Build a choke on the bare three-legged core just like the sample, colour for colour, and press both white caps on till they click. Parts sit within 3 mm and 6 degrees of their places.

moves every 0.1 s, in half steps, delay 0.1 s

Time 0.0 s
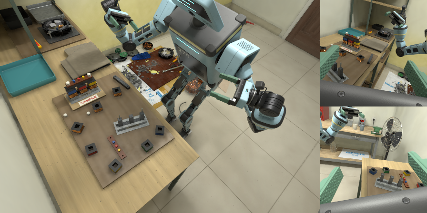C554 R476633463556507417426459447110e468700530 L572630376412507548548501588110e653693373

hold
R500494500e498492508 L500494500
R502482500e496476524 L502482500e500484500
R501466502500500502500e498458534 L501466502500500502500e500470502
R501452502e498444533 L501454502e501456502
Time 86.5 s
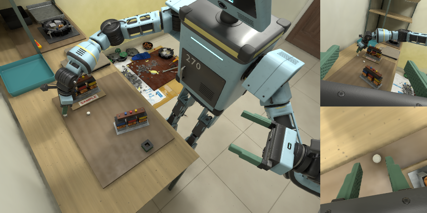C554 R398705382468593484455500589040e458634452 L564599307414507550551502586110e646660306

R499508498
hold
hold
hold
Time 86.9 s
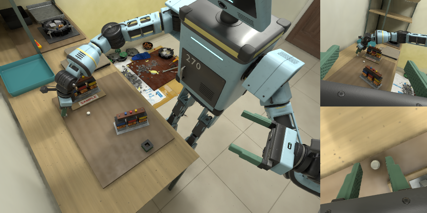C554 R396708382467593483455500589040e459636450 L564599307414507550551502586110e646659306

hold
R500518500
R500536500
R502544500
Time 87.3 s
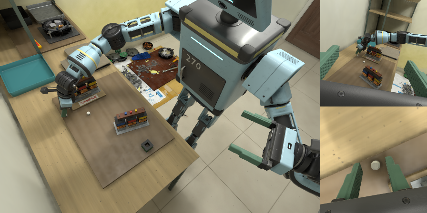C554 R396711382467593483455500589040e460636450 L564599307414507550551502586110e646660306

R500538500
R500522500
hold
R500500500
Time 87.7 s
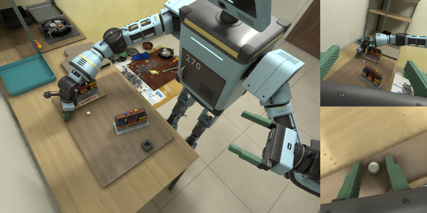C554 R396717382467593483455500589040e462640447 L564599307414507550551502586110e646660306

R500500500500500500469
hold
hold
hold
hold
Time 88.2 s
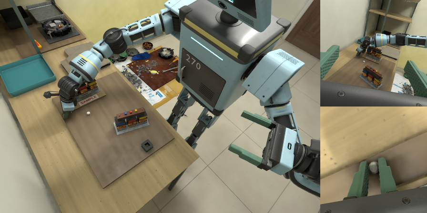C554 R396717382467593483455500589017e462640447 L564599307414507550551502586110e646660306

hold
R506480499500498500500
R515458497
R538444495500496500500e481460545
R566444491502494500500
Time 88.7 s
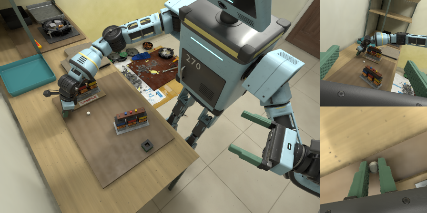C554 R398713381467593483454500589017e460638450 L564599307414507550551502586110e646660306

R583448489502494500500
R592456487500494498500
R596458486500492498500
R598462487500492498500
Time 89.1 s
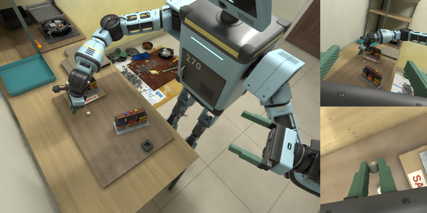C554 R414701379467593481450500587017e457630460 L564600307414507550551502586110e646660306

R598466485500494498500
R598466485500494500500
R598464485500494500500
R598466485500494498500e499482487
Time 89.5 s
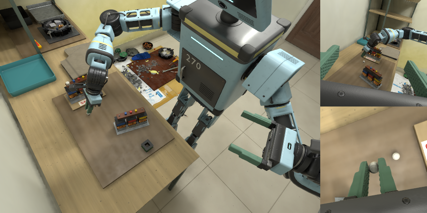C554 R435693376468593480446500584017e456627464 L564599307414507551551502586110e646660306

R600468485502492499500
R600468485502492500500
R598472485500494500500
R592476485500494498500
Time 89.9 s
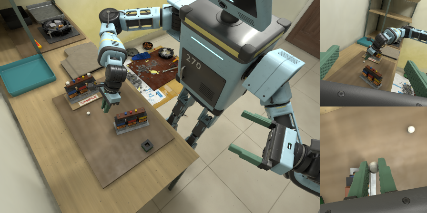C554 R457686374469593478442500581017e456624460 L564599307414507550551502586110e646659306

R573490489
R551504492500496500500
R528512496
R509510498
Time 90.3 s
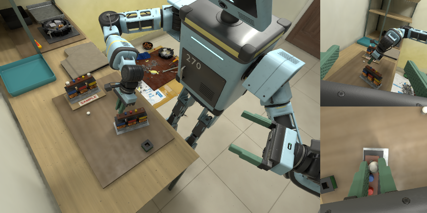C554 R473683371470593477439500579017e457625454 L564599307414507550551502586110e646659306

R500506500
hold
hold
hold
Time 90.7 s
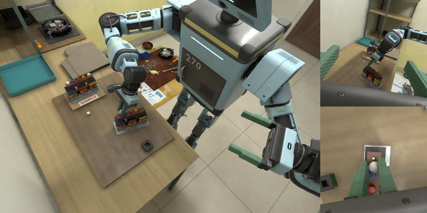C554 R474685371470593477439500579017e457626453 L564599307414507550551502586110e646659306

R498502500
R495502497
R491504494
R490504491
R491504494
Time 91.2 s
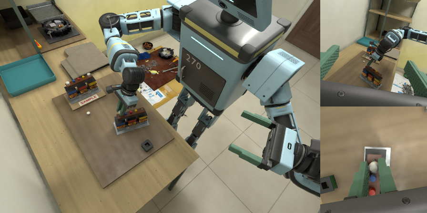C554 R473686370470593477439500579017e457626453 L564599307414507550551502586110e646659306

R493502494
R495504495
R497506497
R500510500
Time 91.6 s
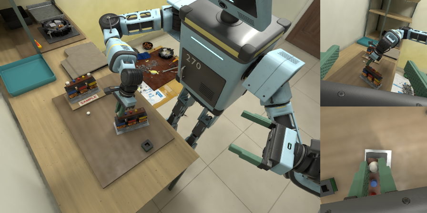C554 R471686369470593477439500579017e457626452 L564599307414507550551502586110e646659306

R500512500
R500512500
R500512500
R500512500
